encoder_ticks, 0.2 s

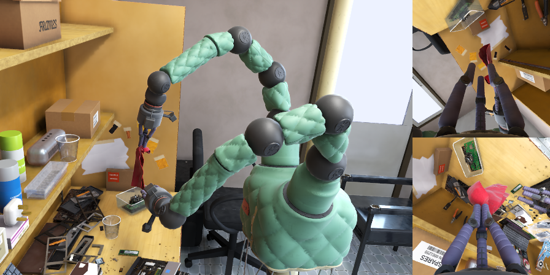R joints -14 14 28 85 -40 56 -20, 564 -150 344, 20 -17 -96, -81 53 -26, 4. L joints 9 17 79 51 78 60 -147, 542 -37 211, 24 -95 -21, 97 25 -2, 28. Torso joints 318. Camera 593 1061 829, -20 -92 -35, -98 18 8
1887,2204,2368,3015,1594,2680,1816,4,2146,2243,2947,2631,2931,2732,381,28,318

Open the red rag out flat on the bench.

1892,2192,2364,3031,1601,2658,1731,6,2146,2251,2944,2623,2924,2735,373,28,318
